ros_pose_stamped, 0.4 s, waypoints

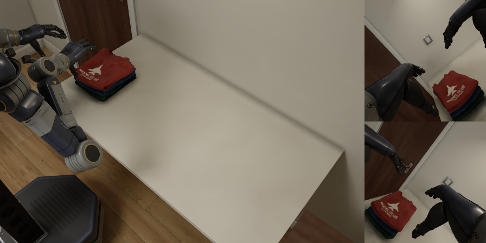R 399 -81 1083, 47 18 -86, 81 30 50, 96, tips 15 -12 123, 21 104 125, 4 106 125, -13 106 121, -28 105 102. L 390 86 1069, 52 -13 -85, -82 19 -53, 96, tips 15 13 123, 21 -104 125, 4 -107 126, -13 -107 121, -28 -104 102. Base. Camera -100 -1008 1897, 49 41 -77, 65 -76 0
right_pose: {position: {x: 0.3990, y: -0.0811, z: 1.0828}, orientation: {x: 0.550, y: 0.794, z: 0.214, w: 0.149}}
right_gripper: {position: 0.0960}
right_thumb: {thumb_x: 0.0148, thumb_y: -0.0125, thumb_z: 0.1229}
right_index: {index_x: 0.0209, index_y: 0.1043, index_z: 0.1247}
right_middle: {middle_x: 0.0038, middle_y: 0.1063, middle_z: 0.1251}
right_ring: {ring_x: -0.0125, ring_y: 0.1065, ring_z: 0.1214}
right_little: {little_x: -0.0283, little_y: 0.1046, little_z: 0.1021}
left_pose: {position: {x: 0.3899, y: 0.0856, z: 1.0694}, orientation: {x: -0.596, y: 0.754, z: -0.219, w: 0.172}}
left_gripper: {position: 0.0960}
left_thumb: {thumb_x: 0.0149, thumb_y: 0.0125, thumb_z: 0.1229}
left_index: {index_x: 0.0209, index_y: -0.1038, index_z: 0.1249}
left_middle: {middle_x: 0.0042, middle_y: -0.1065, middle_z: 0.1256}
left_ring: {ring_x: -0.0125, ring_y: -0.1070, ring_z: 0.1213}
left_little: {little_x: -0.0283, little_y: -0.1044, little_z: 0.1022}
base: {forward: 0.0000, left: 0.0000, turn_left: 0.000}

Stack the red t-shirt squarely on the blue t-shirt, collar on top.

right_pose: {position: {x: 0.3990, y: -0.0811, z: 1.1188}, orientation: {x: 0.550, y: 0.794, z: 0.214, w: 0.149}}
right_thumb: {thumb_x: 0.0149, thumb_y: -0.0122, thumb_z: 0.1233}
right_index: {index_x: 0.0209, index_y: 0.1054, index_z: 0.1243}
right_middle: {middle_x: 0.0038, middle_y: 0.1067, middle_z: 0.1257}
right_ring: {ring_x: -0.0124, ring_y: 0.1059, ring_z: 0.1213}
right_little: {little_x: -0.0282, little_y: 0.1038, little_z: 0.1023}
left_pose: {position: {x: 0.3899, y: 0.0856, z: 1.1074}, orientation: {x: -0.595, y: 0.753, z: -0.219, w: 0.174}}
left_thumb: {thumb_x: 0.0150, thumb_y: 0.0120, thumb_z: 0.1233}
left_index: {index_x: 0.0209, index_y: -0.1060, index_z: 0.1246}
left_middle: {middle_x: 0.0042, middle_y: -0.1067, middle_z: 0.1255}
left_ring: {ring_x: -0.0125, ring_y: -0.1072, ring_z: 0.1212}
left_little: {little_x: -0.0280, little_y: -0.1039, little_z: 0.1018}
base: {forward: 0.0000, left: 0.0001, turn_left: 0.000}
